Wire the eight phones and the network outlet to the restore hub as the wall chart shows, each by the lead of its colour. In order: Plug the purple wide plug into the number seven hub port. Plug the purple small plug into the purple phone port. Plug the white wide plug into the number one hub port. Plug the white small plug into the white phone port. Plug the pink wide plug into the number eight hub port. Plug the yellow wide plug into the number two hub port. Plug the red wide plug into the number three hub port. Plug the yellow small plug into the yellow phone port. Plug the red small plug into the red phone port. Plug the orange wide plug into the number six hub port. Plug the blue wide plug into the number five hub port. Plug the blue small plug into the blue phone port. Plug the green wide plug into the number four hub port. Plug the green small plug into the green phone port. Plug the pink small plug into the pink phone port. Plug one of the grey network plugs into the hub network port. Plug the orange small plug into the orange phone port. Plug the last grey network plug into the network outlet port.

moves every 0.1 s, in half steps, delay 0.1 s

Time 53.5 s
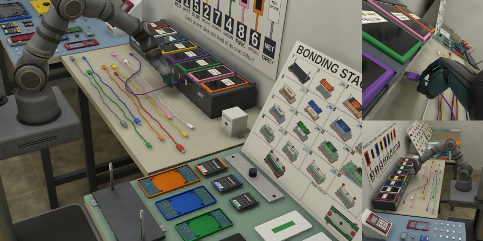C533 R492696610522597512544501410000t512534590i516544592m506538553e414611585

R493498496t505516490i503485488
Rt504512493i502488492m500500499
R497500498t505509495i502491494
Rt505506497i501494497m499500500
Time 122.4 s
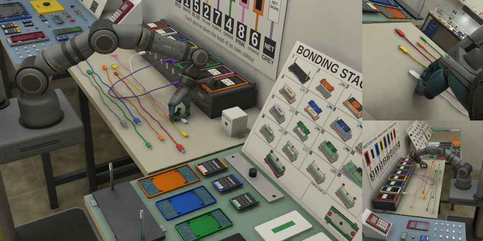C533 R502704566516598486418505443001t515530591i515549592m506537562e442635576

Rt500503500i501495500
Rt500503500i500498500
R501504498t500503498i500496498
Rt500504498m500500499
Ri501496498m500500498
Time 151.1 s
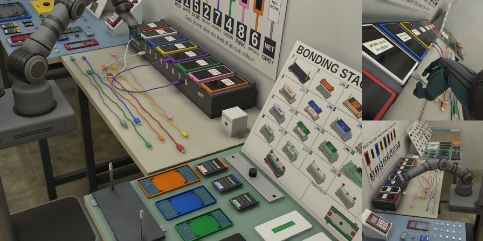C533 R454682687513599507548500412012t515523591i514557591m505536561e403629633

Ri500499500m500500501
Rt500501500
R498496499
R488482493
R474468485
R446462470502492501500e478440453
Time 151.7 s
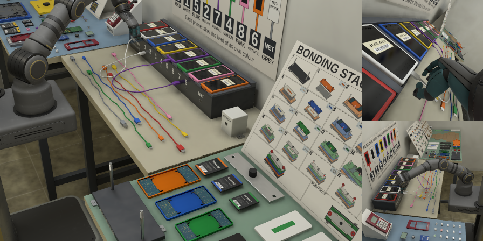C533 R454681687513599507548500412011t514523591i514556591m505537562e403629633

R419468457502482501500e463418431
R397482450502464501500e447408414
R394500452503450499500
R410520464503438499500
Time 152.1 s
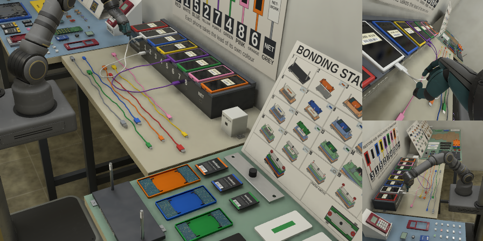C533 R442676681512599509556501417010t514523591i514556591m505537562e397616623

R434532479502428501500
R456540492502424501500
R473544503502422501500
R483546509503420502500
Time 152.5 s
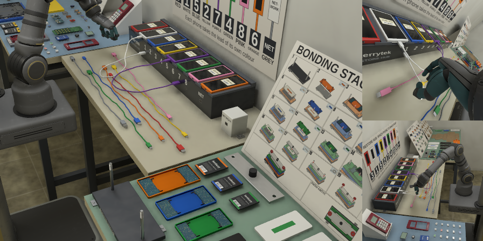C533 R429680677508599515584501446010t514523591i514556591m505537562e388607610

R490546513503420502500
R495546518504420505500
R500546521504422505500
R510544528504422505500
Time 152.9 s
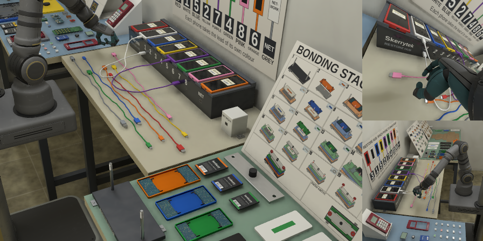C533 R426688679499598518599503490010t514523591i514556591m505537562e384604604

R518540533503424502500
R531530535503438502500
R538522535503454502500
R532510525503474502500
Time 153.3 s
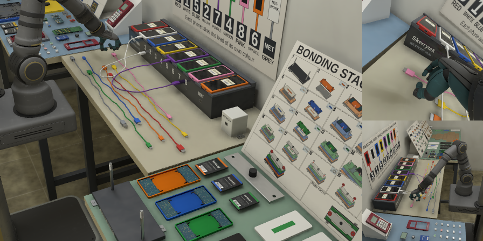C533 R428695685489598517594505533010t514523591i514556591m505537562e387605604

R519504515502488501500
hold
hold
hold
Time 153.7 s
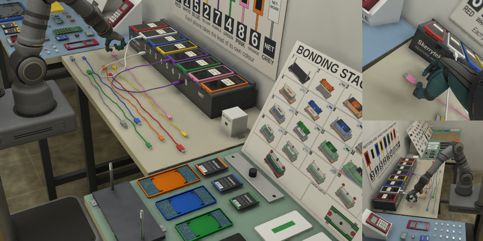C533 R431697688486598516590505544010t514523591i514556591m505537562e392606606

R503520499t500502500i500498500
R503540499500502500500t501504498i501495498m500500499
R503546499t500501500i500498500m499500500
R502536501t501504498i501495498m500500499
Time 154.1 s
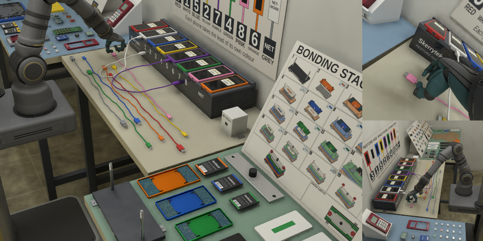C533 R432699688486598516590505544008t514525590i515554591m505536562e393607607

R503520499t501510496i502490496m500500498
R500510500t500499500i500499500m500500501
R501504498t499496502i499504502
Rt499494503i498507504
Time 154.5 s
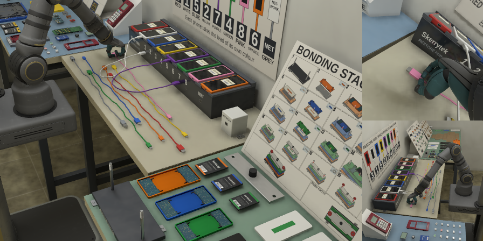C533 R432704688487598516590505543000t515531588i516547589m505536561e394608610

Ri499506503
R503502499t500498501i499505502
Rt500498501i499505502
Rt500501501i500500502
R503502499t500504500i500497501
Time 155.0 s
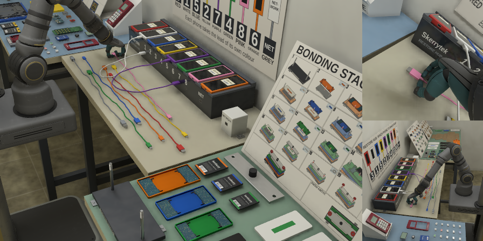C533 R432704688487598517590505544006t515526590i515552591m505536563e394608610

R503500499
Rt500504500i500496501
Rt500503500i500496500
Rt500503500i501495500
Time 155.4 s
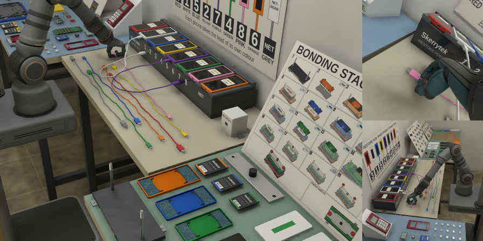C533 R432704688487598517590505543000t515530590i515549592m505536563e394608610

Rt500503500i501495500
Rt500503500i500498500
Rt501506496i501493496m500500499
Rt502514491i503486491m500500497
Rt503520486i504481486
